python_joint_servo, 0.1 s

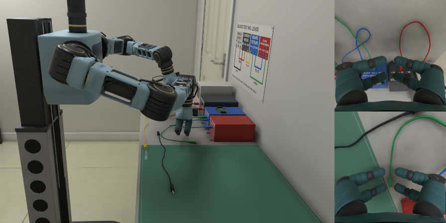R joints 69 14 -84 87 70 -90 -3, 447 8 29, 0 0 -100, 26 97 0, 15, tips 19 -16 109, 19 16 109, -19 15 109, -19 -15 109. L joints 73 73 -78 130 66 -80 -33, 441 260 113, 33 2 -94, 1 100 3, 12, tips 19 14 109, 19 -14 109, -19 -14 109, -19 14 109. Torso joints 669. Base. Camera 291 -1075 509, 8 94 -33, 100 -7 3
right.servo_j([1.208, 0.237, -1.468, 1.512, 1.217, -1.564, -0.049])
right.gripper.move(0.015)
right.move_thumb(0.019, -0.016, 0.109)
right.move_index(0.019, 0.016, 0.109)
right.move_middle(-0.019, 0.015, 0.109)
right.move_ring(-0.019, -0.015, 0.109)
left.servo_j([1.267, 1.277, -1.369, 2.265, 1.152, -1.391, -0.579])
left.gripper.move(0.012)
left.move_thumb(0.019, 0.014, 0.109)
left.move_index(0.019, -0.014, 0.109)
left.move_middle(-0.019, -0.014, 0.109)
left.move_ring(-0.019, 0.014, 0.109)
torso.move(0.669)
base.move(0.000, 0.000, 0.000)

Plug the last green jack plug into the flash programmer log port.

right.servo_j([1.171, 0.227, -1.491, 1.474, 1.184, -1.522, -0.050])
right.move_thumb(0.019, -0.016, 0.110)
right.move_ring(-0.019, -0.015, 0.110)
left.move_ring(-0.019, 0.013, 0.109)
